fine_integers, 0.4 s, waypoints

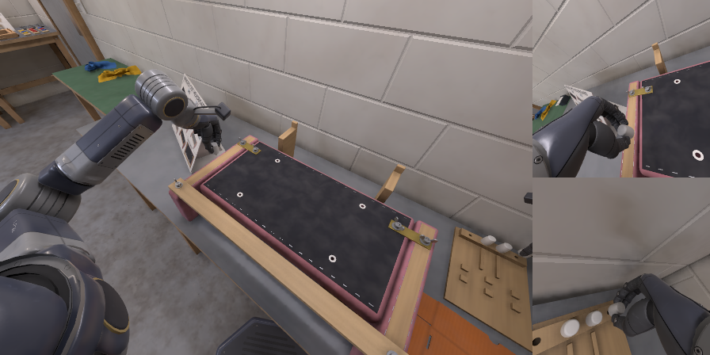R 461 -732 67, 0 0 -100, 27 -96 0, 14, tips 15 31 124, 25 61 125, 6 59 125, -10 42 56, -22 42 51. L 546 241 279, 0 0 -100, -100 0 0, 14, tips 14 -32 124, 23 -62 125, 6 -59 125, -10 -43 56, -22 -42 51. Base. Camera 111 11 659, 66 11 -75, 16 -99 0
46084,-73191,6740,-31100,-4310,8,1402,1493,3077,12422,2470,6078,12548,627,5880,12472,-995,4241,5591,-2175,4151,5062,54591,24074,27897,22187,-22210,-54,1381,1389,-3161,12430,2329,-6186,12534,584,-5898,12483,-1009,-4323,5585,-2184,-4169,5069,0,0,0

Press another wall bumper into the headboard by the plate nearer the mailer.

46009,-73301,15975,-31096,-4303,6,58,1782,4683,11921,2239,5003,12184,566,5341,12211,-1003,4332,5596,-2127,4117,5118,58267,17555,24204,22205,-22215,-12,58,1654,-4788,11910,2136,-5000,12135,581,-5456,12279,-1021,-4350,5568,-2127,-4130,5104,0,-2,-1
